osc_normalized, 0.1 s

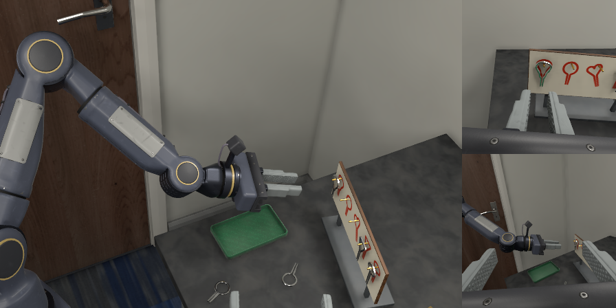R 377 -192 337, 50 86 -7, 87 -50 -3, 110. L 620 104 132, 91 -32 -27, -33 -94 0, 22. Camera 78 -518 1095, 36 57 -74, 86 -50 4

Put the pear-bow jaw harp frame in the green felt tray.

[0.000, 0.000, 0.000, 0.000, 0.000, 0.000, -1.00, 0.027, -0.022, -0.023, -0.009, -0.054, 0.000, 0.61]
